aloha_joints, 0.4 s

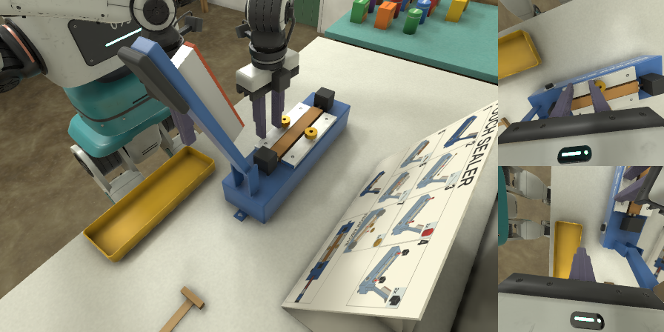R joints 136 17 -120 106 -49 70 -25, 383 -57 955, 0 0 -100, 100 7 0, 0. L joints 114 28 -109 98 111 -81 58, 452 112 902, -1 0 -100, 10 99 0, 38. Torso joints 270. Camera 804 -299 1385, -48 46 -75, 74 67 -6
[1.994, 0.497, -1.908, 1.709, 1.937, -1.409, 1.015, 0.30, 2.374, 0.305, -2.092, 1.848, -0.856, 1.227, -0.440, 0.00, 0.270]

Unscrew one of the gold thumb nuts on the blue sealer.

[1.977, 0.485, -1.922, 1.608, 1.932, -1.417, 0.925, 0.30, 2.374, 0.303, -2.091, 1.846, -0.854, 1.228, -0.440, 0.00, 0.269]
